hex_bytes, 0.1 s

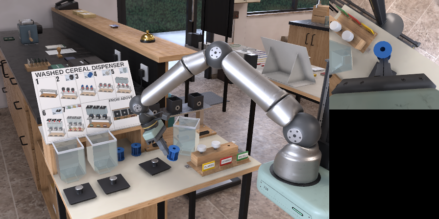R 9 702 1269, 48 87 -9, -34 9 -94, 1. Base. Camera 809, 0 38 93, 100 0 0

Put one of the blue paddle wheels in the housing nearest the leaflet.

7F676075380C74F87EFF3800800800
